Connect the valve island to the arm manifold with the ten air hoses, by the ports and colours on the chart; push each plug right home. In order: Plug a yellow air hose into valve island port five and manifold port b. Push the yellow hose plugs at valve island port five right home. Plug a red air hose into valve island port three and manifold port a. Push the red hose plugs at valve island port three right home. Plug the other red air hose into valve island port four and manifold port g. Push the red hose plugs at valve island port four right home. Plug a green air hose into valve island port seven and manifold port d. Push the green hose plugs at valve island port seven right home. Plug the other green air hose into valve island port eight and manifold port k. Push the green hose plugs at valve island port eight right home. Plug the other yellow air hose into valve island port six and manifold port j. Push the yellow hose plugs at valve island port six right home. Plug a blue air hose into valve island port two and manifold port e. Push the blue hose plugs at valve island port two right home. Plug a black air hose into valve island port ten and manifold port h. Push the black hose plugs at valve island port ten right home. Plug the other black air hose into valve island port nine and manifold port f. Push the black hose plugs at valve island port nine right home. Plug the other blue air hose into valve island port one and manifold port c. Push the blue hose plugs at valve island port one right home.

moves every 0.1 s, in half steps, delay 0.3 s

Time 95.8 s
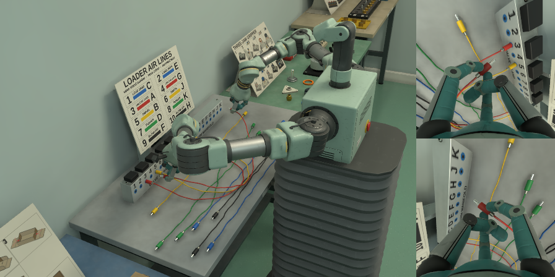C532 R511759720472592526569539439018t500528600i511503643m488503644e590688735 L446759604466593516416462539018t500473600i514495645m491500642e478687527

R465532515499492502500 L470532524502508501500
R480516509 L481514513
R488504506 L489504507
hold
hold
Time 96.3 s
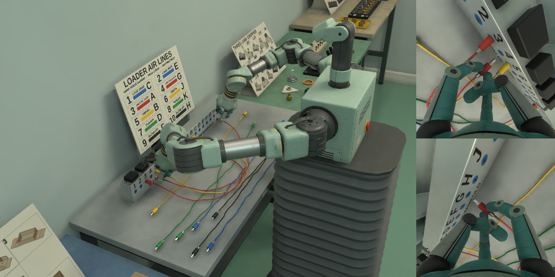C532 R496772723467593518581538455018t500527600i511503643m488503644e581698731 L437772618471593523427462557018t500472599i514495645m491500642e475695540

hold
hold
hold
R500498500t500501502 L499496502
R496498502 L495496503t500500501
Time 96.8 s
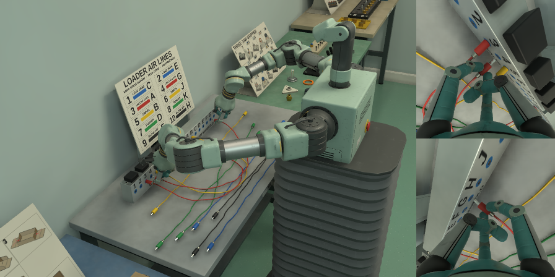C532 R495773723466592518581538455018t500528600i511503643m488503644e581698731 L436773619471593524427462557018t500472599i514495645m491500642e475696541

R492498504t500501502 L491496505
R491498505t500500501 L491498505t500499502
R489496507500498500500t500500499 L489498507498498499500
R491496505 L489496507t500499502
R492496504
R496496502500498500500
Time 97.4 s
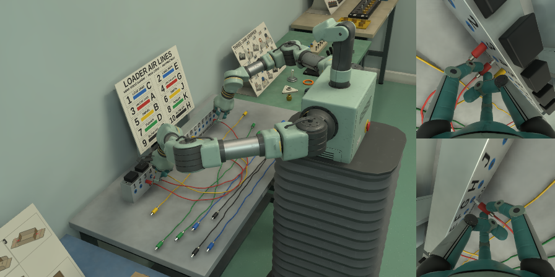C532 R493773724466592518581538455019t500528602i511503643m488503644e579698730 L434773620471593524427462557019t500472601i514495645m491500642e474696542

hold
hold
hold
hold
R495496503 L495496503
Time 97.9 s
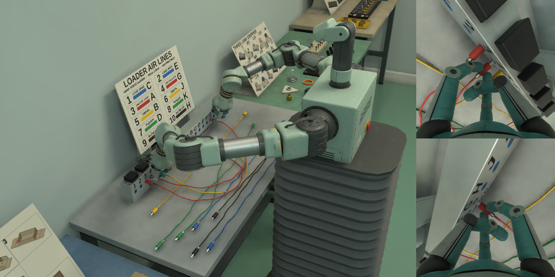C532 R493773725466593518582538456019t500529601i511504643m488503644e579698730 L433772620471593523426463556019t500471603i514495645m491499642e474696544

R491496505 L492494507498498499500
R488494508 L488494508
R488494508 L488494508
L489496507500500500500
hold
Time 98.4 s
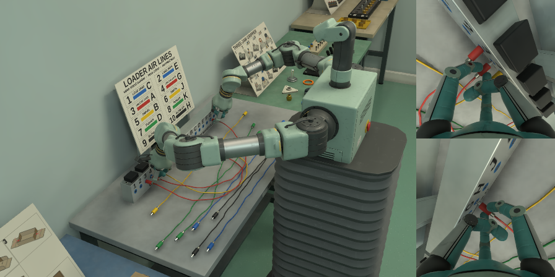C532 R492773725466593517582538456020t500528601i511505644m488505644e578698730 L433772621471593522425464556020t500471602i514493645m491498642e474696545

R500498500 L498498499
R504500498 L505500497
hold
R504500498
hold
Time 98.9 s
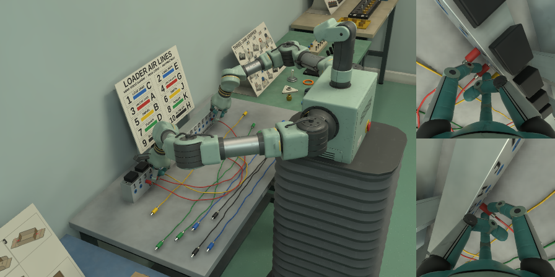C532 R491772726466593517582538456020t500529601i511506644m488506645e577698729 L432772621472593522425464556020t500471603i514492645m491497643e474696546

hold
hold
R503498500
Li504498500m494496500
Li507496500m492495499
Lt500501499i509494500m492495499
